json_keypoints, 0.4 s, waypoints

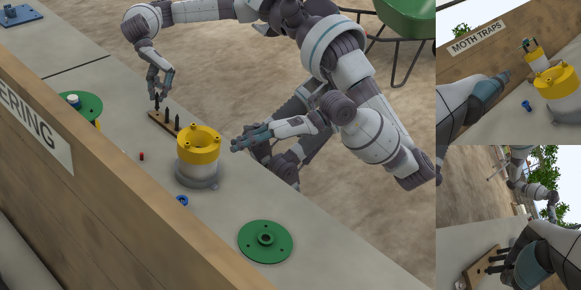R 697 -19 97, 39 44 -81, -61 78 13, 0, tips 21 44 153, 24 72 155, 8 54 85. L 598 490 175, 40 -6 -91, -90 14 -41, 34, tips 72 -128 92, 37 -174 124, 6 -190 126. Camera 1360 1361 1159, -43 -63 -64, -86 51 8
{"right": {"points": [650.6, -71.3, 194.9, 702.9, -26.9, 95.9, 690.8, -11.2, 98.6], "thumb": [21.4, 43.6, 153.1], "index": [24.1, 71.9, 155.1], "middle": [8.5, 54.0, 85.0]}, "left": {"points": [549.6, 498.1, 284.1, 574.0, 494.1, 163.6, 622.3, 486.8, 185.6], "thumb": [72.1, -127.9, 91.6], "index": [37.2, -174.0, 123.8], "middle": [6.4, -189.8, 125.8]}}

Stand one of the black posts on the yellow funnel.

{"right": {"points": [649.7, -43.9, 281.0, 701.4, 1.3, 182.1, 689.1, 16.8, 184.7], "thumb": [23.2, 56.4, 149.3], "index": [26.1, 59.0, 151.1], "middle": [8.5, 54.1, 79.1]}, "left": {"points": [549.6, 498.2, 284.0, 573.8, 494.3, 163.5, 622.5, 486.9, 185.6], "index": [38.0, -177.2, 119.8], "middle": [6.1, -189.4, 126.0]}}
